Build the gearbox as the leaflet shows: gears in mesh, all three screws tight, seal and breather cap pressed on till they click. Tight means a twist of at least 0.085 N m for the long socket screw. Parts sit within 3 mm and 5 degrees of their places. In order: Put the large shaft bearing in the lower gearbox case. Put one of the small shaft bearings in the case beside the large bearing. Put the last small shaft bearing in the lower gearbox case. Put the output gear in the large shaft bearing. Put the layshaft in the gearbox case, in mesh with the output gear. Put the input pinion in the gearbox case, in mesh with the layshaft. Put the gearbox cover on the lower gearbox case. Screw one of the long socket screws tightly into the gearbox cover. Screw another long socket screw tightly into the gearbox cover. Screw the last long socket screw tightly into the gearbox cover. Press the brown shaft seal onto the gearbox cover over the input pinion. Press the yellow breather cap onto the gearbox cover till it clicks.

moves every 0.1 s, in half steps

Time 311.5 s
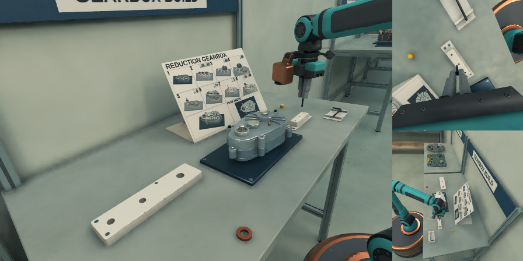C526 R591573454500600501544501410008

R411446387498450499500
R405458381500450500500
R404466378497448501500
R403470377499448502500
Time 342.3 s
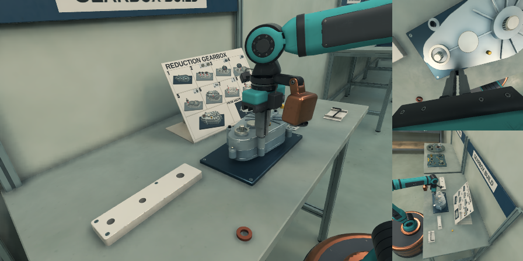C526 R538576390500600500581500558008

R501498498500514500500
R501498498500554500500
R501498498500596500500
R501498498500628500500
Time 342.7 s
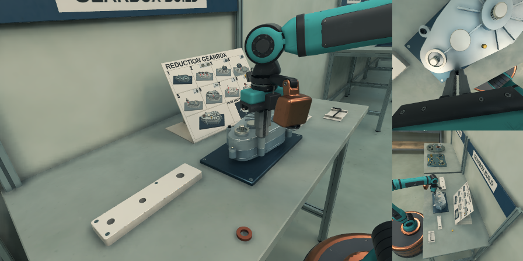C526 R538576390500600500595500532008

R501498498500642500500
R501498498500648500500
R503498499500650500500
R503498499500650500500
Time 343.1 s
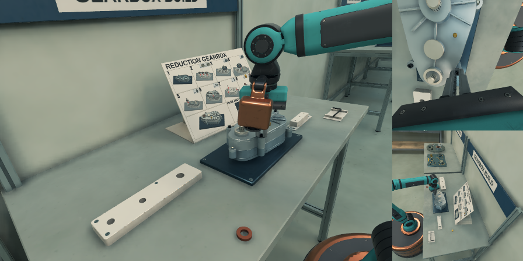C526 R538576390500600500589500455008

R503498499500650500500
R504498498500648500500
R504498498502648501500
R504498498502648501500
